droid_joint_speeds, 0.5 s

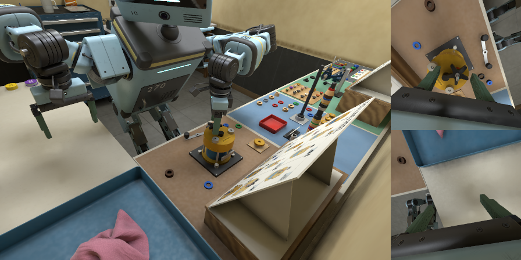R joints 68 128 -22 131 125 -83 20, 295 -439 211, 0 0 -100, 0 -100 0, 110. L joints 145 6 -99 91 -70 84 130, 469 -39 144, 0 0 -100, -75 67 0, 72. Torso joints 289. Base. Camera 862 -513 577, -57 55 -61, 66 75 6

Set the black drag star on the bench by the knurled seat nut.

[0.00, 0.00, 0.01, 0.00, 0.01, -0.01, 0.00, 0.00, -0.14, 0.02, 0.18, 0.03, -0.14, 0.14, -2.02, 0.35, -0.003, 0.000, 0.000, 0.000]
